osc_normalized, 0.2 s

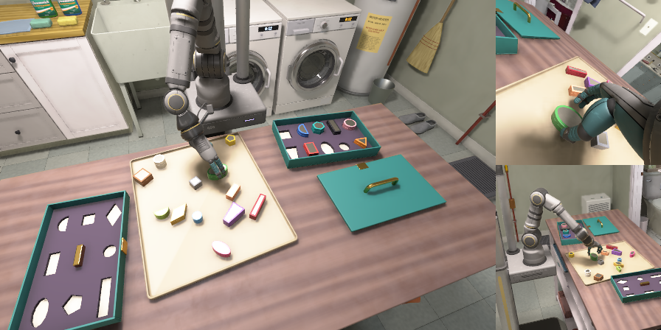R 423 -74 906, -4 23 -97, 99 16 0, 50, tips 13 8 104, 20 70 105, 5 71 105. Base. Camera 905 -142 1478, -61 21 -76, 31 95 2

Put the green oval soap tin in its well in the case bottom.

[-0.001, 0.001, -0.051, 0.000, 0.000, 0.000, 0.00, -0.001, 0.023, 0.000, 0.000, -0.023, 0.000, 0.000, -0.024, 0.000, 0.000, 0.000, 0.000]
